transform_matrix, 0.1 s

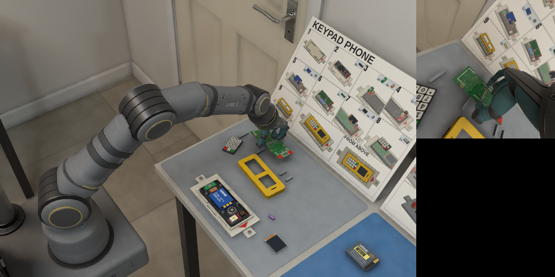R 605 -24 881, -14 0 -99, 99 -1 -14, 27, tips 14 13 91, 13 69 92, 6 36 55. Base. Camera -45 -696 1843, 39 58 -71, 81 -58 -3
matrix: 0.011 0.990 -0.143 0.605 1.000 -0.011 -0.002 -0.024 -0.003 -0.143 -0.990 0.881; gripper: 0.027; thumb: 0.014 0.013 0.091; index: 0.013 0.069 0.092; middle: 0.006 0.036 0.055
base: 0.000 0.000 0.000

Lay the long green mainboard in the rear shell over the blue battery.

matrix: 0.020 0.994 -0.109 0.551 1.000 -0.018 0.017 -0.042 0.015 -0.109 -0.994 0.899; gripper: 0.012; thumb: 0.013 0.018 0.089; index: 0.014 0.061 0.090; middle: 0.006 0.036 0.053
